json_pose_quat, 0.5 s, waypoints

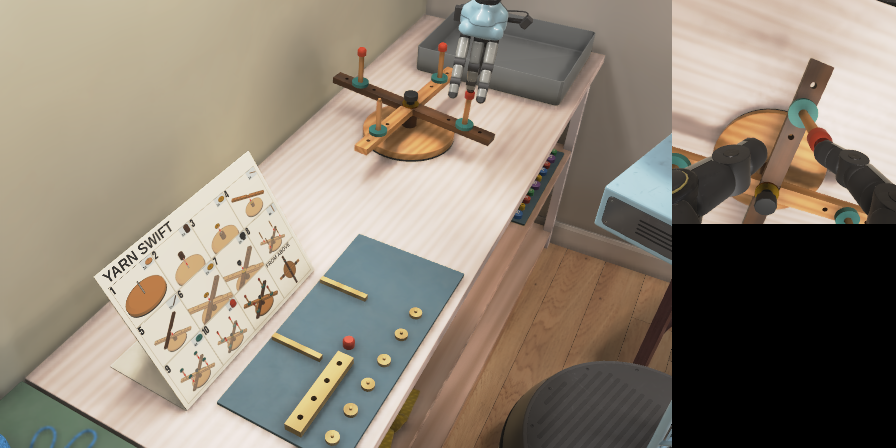R 667 -96 210, 3 2 -100, -50 86 0, 39, tips 0 -26 175, 30 123 159, 0 36 182, -30 124 157. Base. Camera -171 1125 1006, 55 -52 -65, -69 -73 -1
{"arm": {"position": [0.667, -0.096, 0.210], "rotation": [0.017, -0.260, 0.965, 0.006], "gripper": 0.039, "thumb": [0.000, -0.026, 0.175], "index": [0.030, 0.123, 0.159], "middle": [0.000, 0.036, 0.182], "ring": [-0.030, 0.124, 0.157]}, "base": [0.000, 0.000, 0.000]}

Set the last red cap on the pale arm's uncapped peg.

{"arm": {"position": [0.673, -0.096, 0.233], "rotation": [0.000, -0.260, 0.966, 0.000], "gripper": 0.028, "index": [0.030, 0.125, 0.157], "middle": [0.000, 0.024, 0.178]}}
